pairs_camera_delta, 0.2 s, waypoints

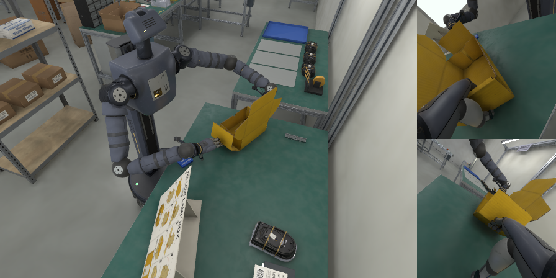R 4 65 1260, 23 48 85, 68 -70 22, 96, tips 15 -9 122, 21 110 120, 4 112 120, -12 113 119, -28 110 98. L 282 -106 1464, 1 69 73, 68 -53 50, 10, tips 15 -33 125, 21 -56 124, 4 -61 124, -13 -67 121, -27 -60 109. Base. Camera 1797, 2 -69 -72

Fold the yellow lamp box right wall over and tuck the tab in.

R: position x=+9 y=-9 z=+2 rotation rx=+3.3 ry=+2.3 rz=-2.1 thumb thumb_x=+0 thumb_y=+3 thumb_z=+0 index index_x=+0 index_y=-2 index_z=+1 middle middle_x=+0 middle_y=+0 middle_z=+1 ring ring_x=+0 ring_y=-2 ring_z=+1 little little_x=+0 little_y=-2 little_z=+2 | L: position x=+1 y=+7 z=+12 rotation rx=+0.9 ry=-1.0 rz=+0.6 grip=-2 thumb thumb_x=+0 thumb_y=-5 thumb_z=-1 index index_x=+0 index_y=-4 index_z=+1 middle middle_x=-1 middle_y=-1 middle_z=+1 ring ring_x=+0 ring_y=+1 ring_z=+0 little little_x=+0 little_y=+0 little_z=+0 | base forward=+0 left=+0 turn_left=+0.0
